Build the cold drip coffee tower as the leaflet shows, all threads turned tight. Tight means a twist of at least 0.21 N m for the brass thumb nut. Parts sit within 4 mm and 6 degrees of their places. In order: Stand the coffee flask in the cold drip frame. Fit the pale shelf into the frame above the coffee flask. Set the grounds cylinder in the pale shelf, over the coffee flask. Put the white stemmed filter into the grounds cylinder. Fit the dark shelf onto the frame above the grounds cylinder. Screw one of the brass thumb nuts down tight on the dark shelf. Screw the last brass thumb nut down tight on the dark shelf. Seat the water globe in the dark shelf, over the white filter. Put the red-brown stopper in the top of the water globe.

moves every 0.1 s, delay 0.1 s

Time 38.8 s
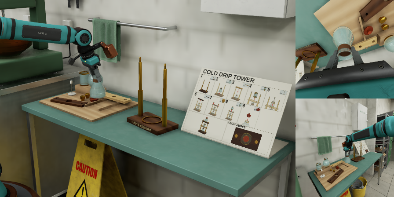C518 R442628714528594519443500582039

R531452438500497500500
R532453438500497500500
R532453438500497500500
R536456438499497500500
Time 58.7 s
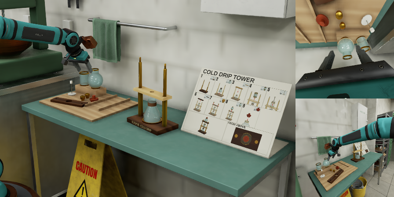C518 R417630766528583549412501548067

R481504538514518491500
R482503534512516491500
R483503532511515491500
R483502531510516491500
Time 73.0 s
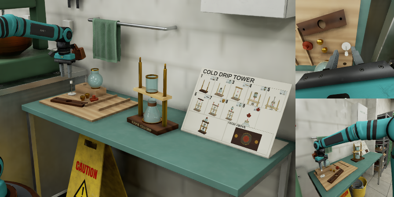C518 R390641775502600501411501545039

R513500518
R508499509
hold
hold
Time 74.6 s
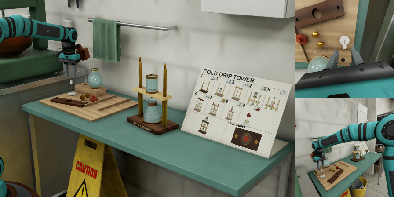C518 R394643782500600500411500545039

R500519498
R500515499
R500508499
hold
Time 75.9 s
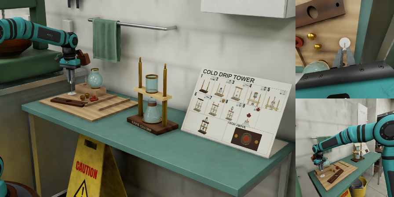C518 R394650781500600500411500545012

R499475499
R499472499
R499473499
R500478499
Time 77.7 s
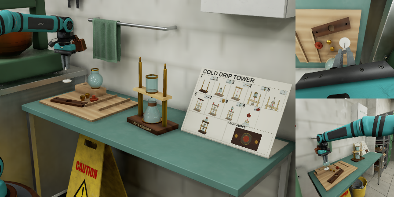C518 R393626764500600500412500547012

R549472440499507500500
R552473441499507500500
R553473441499506499500
R553473441499506499500
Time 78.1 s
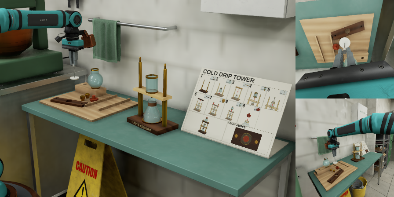C518 R408616744499600500416499554012

R553473441499506499500
R553473441500507499500
R553474441500507499500
R554474441499507499500
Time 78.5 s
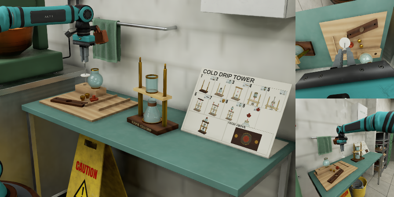C518 R426608725500600500420500560012

R553474441499507500500
R554474441499507500500
R554474441499506500500
R554475442499506499500
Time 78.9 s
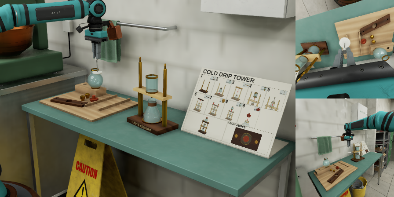C518 R444599706500600500425500566012

R555475443499506499500
R557477445499507499500
R561479448499506500500
R566484454499506500500
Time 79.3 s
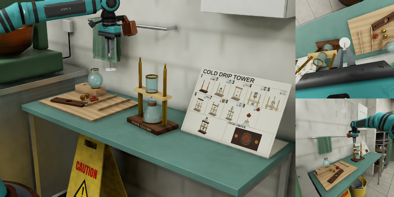C518 R462591688500600500430500571012

R571490461499504500500
R573498473499504500500
R572505484
R564509494
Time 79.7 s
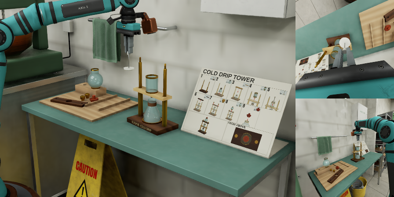C518 R485587675500600500434500575012

R553510500
R537508502500500499500
R524505502
R512502501
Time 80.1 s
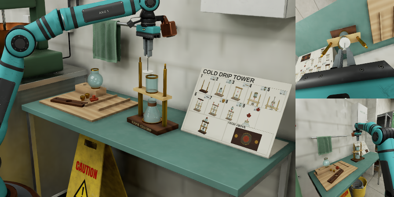C518 R504591674499600499435500576012

hold
hold
hold
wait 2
R498499501
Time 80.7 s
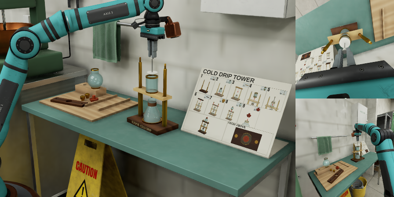C518 R508591674500600499435501576012

R497498502
hold
hold
hold
hold
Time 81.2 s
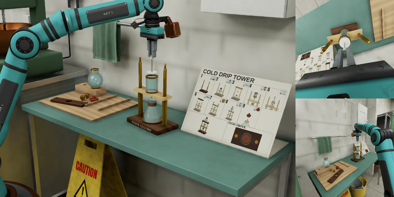C518 R507591674500600499435501576012

R499502500
R499506500
R499511500
R499515500
R498520500
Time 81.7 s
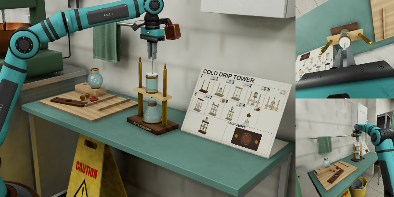C518 R508594674500600499435501576012

R498524501
R498528501
R498530501
R498529500
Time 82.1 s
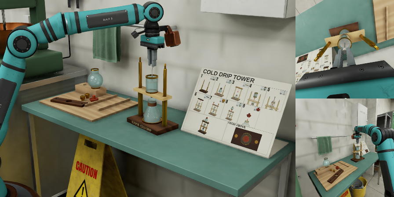C518 R507603674500600499435501576012

R499524500
R499517500
R499511500
hold
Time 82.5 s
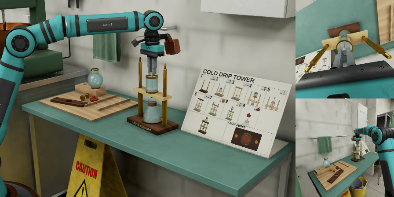C518 R507611674500600499435501576012

hold
hold
R498499500500500500510
R498499500500500500508
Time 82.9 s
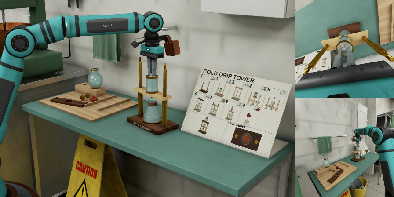C518 R507612674500600499435501576014

hold
hold
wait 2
R499491500
R497482500
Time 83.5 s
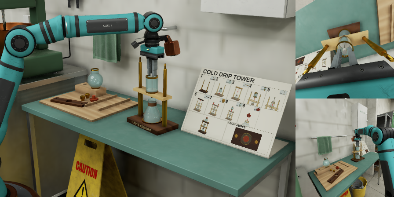C518 R507612674500600499435500576020

R487468500
R474459499
R454453497
R438455497500501500500
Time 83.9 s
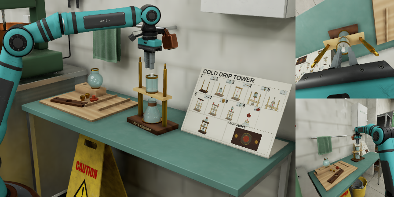C518 R503602674500600499435500576020

R427468504500504500500
R423483513500508500500
R424502526500513500500
R427518535500517500500
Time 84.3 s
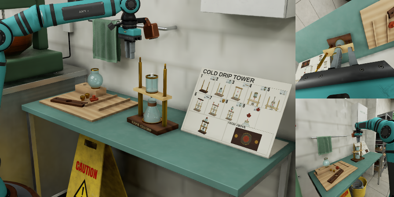C518 R480593675500600499439501580020

R433531543500519500500
R438539546500521500540
R442544548501521500540
R444546548501522500540
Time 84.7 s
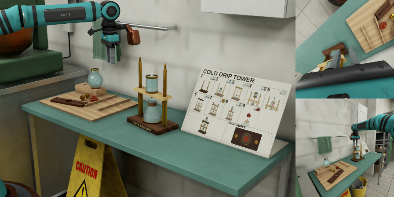C518 R458603689500600499458501591037

R445547549501522500532
R445547549501522500500
R446548549501522500500
R446547548501522500500
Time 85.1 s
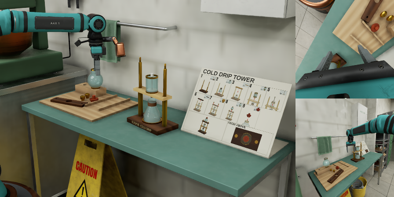C518 R440619705500600499483501598080

R446547549501522501500
R446547549500522501500
R445547549501522501500
R446547549501522500500
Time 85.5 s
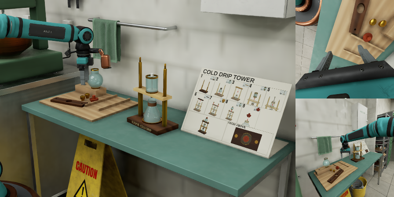C518 R422635721500600499508501600080

R447547548501521500500
R449545546501521500500
R454540541501518500500
R461533534501516500500
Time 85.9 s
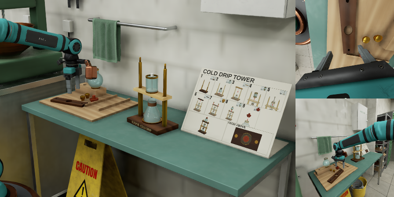C518 R404651737500600499532500595080

R472523525501511501500
R482516517500508501500
R491508509
hold
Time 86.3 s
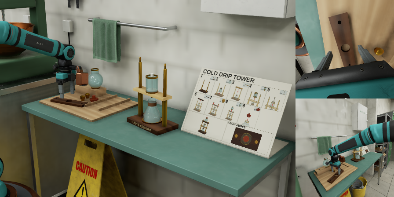C518 R395659745500600499544501590080

R498499501501500500500
hold
hold
hold
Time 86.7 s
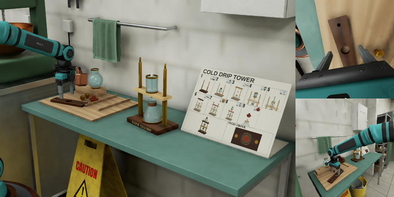C518 R394660746500600500545500589080

R500499499
hold
R501499498
hold
R501499498
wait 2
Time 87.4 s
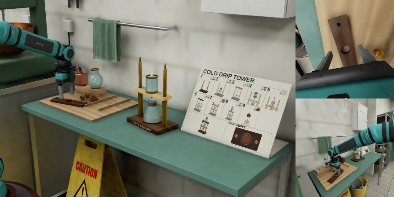C518 R395660745500600500545500589080

hold
R500503499
R500508499
R500516499
R499521499
R499520499
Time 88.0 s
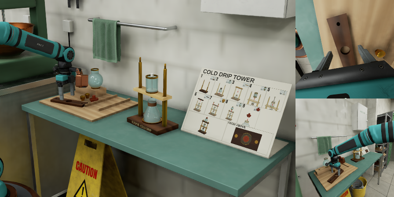C518 R395662745500600500545500589080

R499515499
hold
R500503499
hold
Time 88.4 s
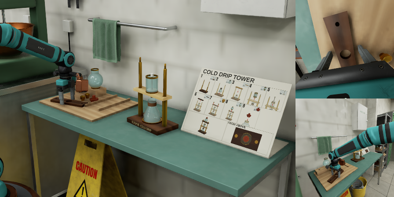C518 R395668745500600500545500589080

R500500499500500500460
R499499499500500500460
R499499499500500500460
R499499499500500500460
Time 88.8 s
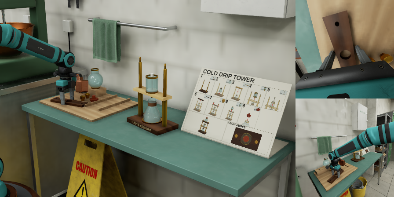C518 R395669745500600500545500589054

R500498499500500500490
R500495499500500500490
R500490499500500500490
R500482499
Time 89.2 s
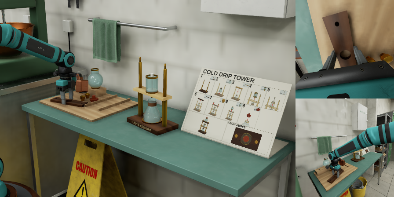C518 R395668745500600500545500589053

R499475499
R499472499
R500472499
R500478499
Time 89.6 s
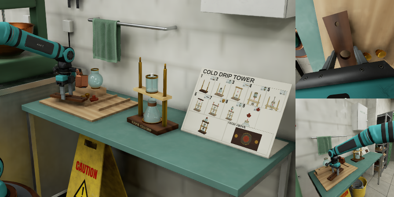C518 R395661745500600500545500589053

R500484500
hold
hold
hold
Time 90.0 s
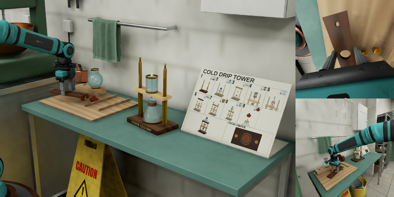C518 R395656745500600500545500589053

hold
R504495495500501500500
R510490489500502500500
R522481478500503500500
R533472469500505500500
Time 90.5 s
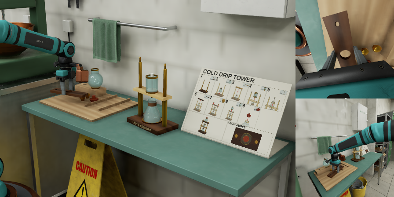C518 R397655744500600500546500589053

R543464460500506500500
R549459454500507499500
R552456450500507499500
R554455449499508499500
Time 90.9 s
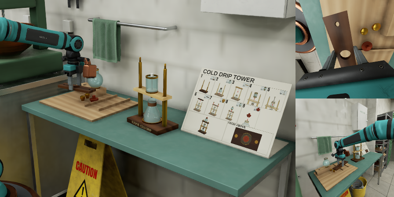C518 R411643731499600500552500585053

R554455449499508499500
R555455449499508500500
R554455449499508500500
R554455448499508500500
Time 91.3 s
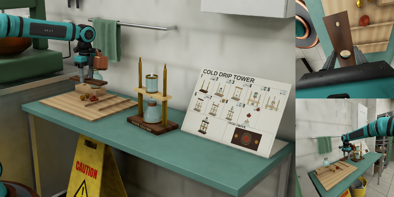C518 R429629715499600500559500580053

R554455449499508499500
R554455449500508499500
R555455449500508499500
R555456449500508500500
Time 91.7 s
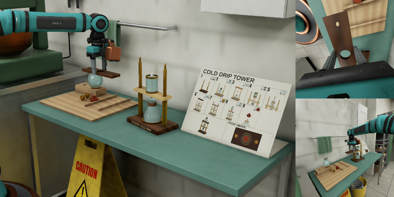C518 R447614698500600500567500575053

R557457451499507500500
R560459454499507500500
R565462459499507499500
R569467465499506499500
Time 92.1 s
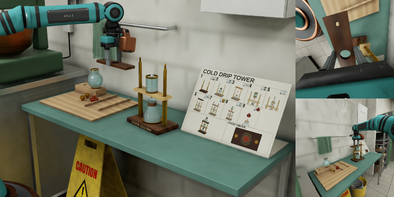C518 R467601683499600500573500569053

R574474475499505500500
R575482484
R569490494
R559496500
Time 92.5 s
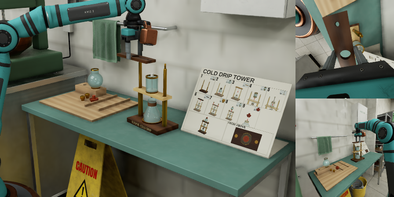C518 R491593675499600500576501565053

R542498503500500499500
R527499503
R513498501
R505498501
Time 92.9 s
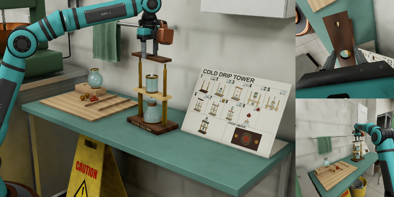C518 R505592675499600500576501565053

hold
hold
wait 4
R497498501
hold
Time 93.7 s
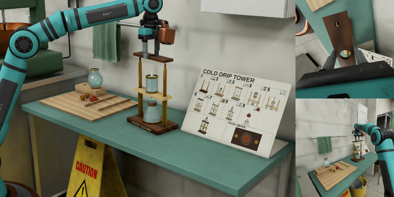C518 R506592676500600500576500565053

hold
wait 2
R498501500
R498505500
R498509500
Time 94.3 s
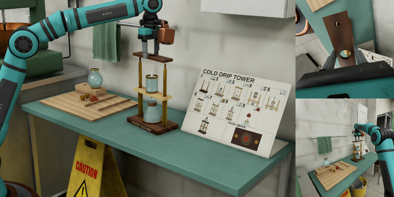C518 R506592676500600500576500565053

R498512500
R498514501
R499514501
R499512501
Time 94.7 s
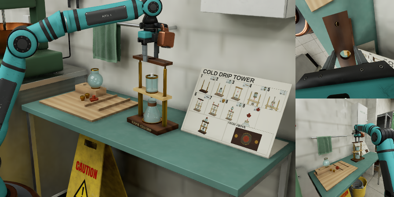C518 R506596676500600500576500565053

R499510500
R499511500
hold
hold
